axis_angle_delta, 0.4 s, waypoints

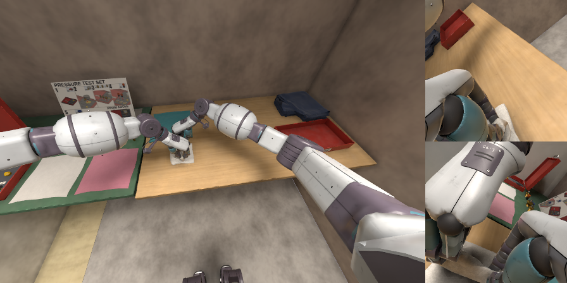R 694 105 62, -9 14 -99, 0 99 14, 0, tips 21 44 154, 25 65 155, 9 56 79. L 605 110 60, 9 12 -99, -1 99 11, 0, tips 21 -56 152, 23 -78 154, 9 -55 79. Base. Camera 155 -9 699, 64 -7 -77, -12 -99 0

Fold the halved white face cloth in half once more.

right position: 0.1 -0.2 -0.4; rotation: -0.99 0.13 0.10 0.3; thumb: 0.3 3.4 -1.4; index: 0.6 -3.3 -1.6; middle: 0.0 0.0 0.0
left position: 0.0 -0.2 -0.4; rotation: -0.72 -0.50 -0.48 0.1; thumb: 0.4 -2.5 -1.2; index: 0.5 2.8 -1.1; middle: 0.0 0.0 0.0
base: 0.0 0.0 0.0
